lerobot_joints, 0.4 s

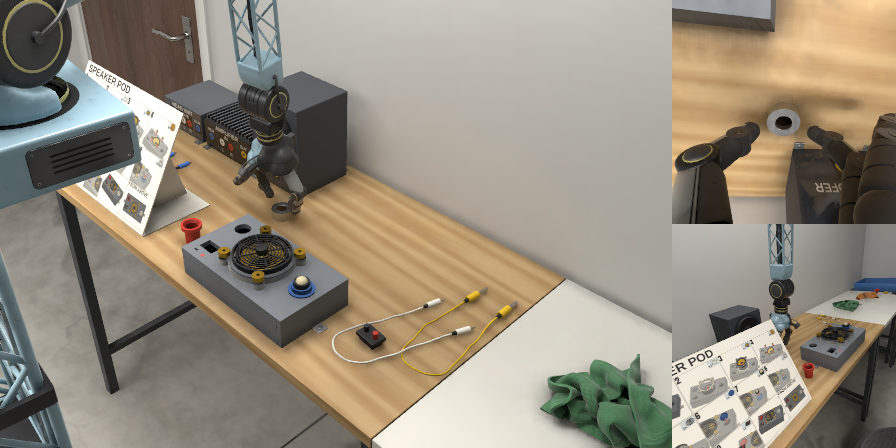R joints -22 72 0 103 8 -4 -84, 637 234 52, 16 6 -99, -13 99 4, 64, tips 0 -45 176, 30 122 160, 0 42 178, -30 124 157. Torso joints 884. Base. Camera -168 -977 996, 51 64 -58, 78 -62 0
{"j1.pos": -21.8, "j2.pos": 71.7, "j3.pos": 0.4, "j4.pos": 102.6, "j5.pos": 8.2, "j6.pos": -3.9, "j7.pos": -83.8, "grip.pos": 42, "thumb_x.pos": 0.0, "thumb_y.pos": -45.0, "thumb_z.pos": 175.7, "index_x.pos": 30.3, "index_y.pos": 121.7, "index_z.pos": 159.6, "middle_x.pos": 0.0, "middle_y.pos": 42.5, "middle_z.pos": 178.0, "ring_x.pos": -30.3, "ring_y.pos": 124.3, "ring_z.pos": 157.1, "t1.pos": 884.3, "forward.pos": 0.0, "left.pos": 0.0, "turn_left.pos": 0.0}

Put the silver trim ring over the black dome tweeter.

{"j1.pos": -21.8, "j2.pos": 73.5, "j3.pos": 0.5, "j4.pos": 101.2, "j5.pos": 8.0, "j6.pos": -4.4, "j7.pos": -83.7, "grip.pos": 42, "thumb_x.pos": 0.0, "thumb_y.pos": -45.7, "thumb_z.pos": 175.7, "index_x.pos": 30.3, "index_y.pos": 125.7, "index_z.pos": 155.7, "middle_x.pos": 0.0, "middle_y.pos": 42.8, "middle_z.pos": 178.1, "ring_x.pos": -30.3, "ring_y.pos": 124.4, "ring_z.pos": 157.1, "t1.pos": 884.3, "forward.pos": 0.1, "left.pos": 0.0, "turn_left.pos": 0.0}
